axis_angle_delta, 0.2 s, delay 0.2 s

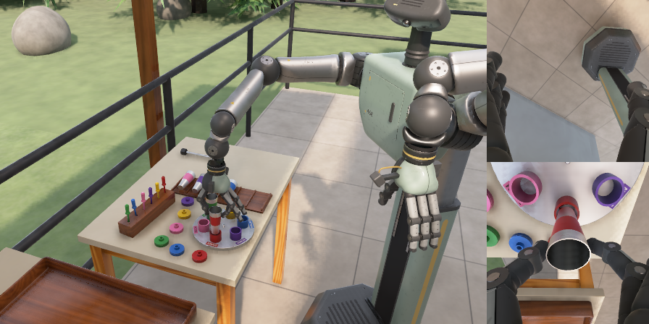R 639 -69 131, 6 10 -99, -87 49 -1, 36, tips 0 -28 145, 23 93 137, 0 26 146, -23 93 137. L 337 448 438, 0 0 -100, 0 -100 0, 126, tips 0 76 145, 23 -74 147, 0 -74 147, -23 -74 147. Base. Camera 834 1042 974, -22 -84 -50, -97 24 1

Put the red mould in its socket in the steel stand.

right position: 0.1 0.1 -2.7; rotation: -0.17 0.98 0.00 1.1; gripper: 2.1; thumb: 0.0 0.4 -0.1; index: 0.0 -0.2 0.1; middle: 0.0 -0.5 -0.1; ring: 0.0 -0.2 0.1
left position: 0.0 0.0 0.0
base: 0.0 0.0 0.0
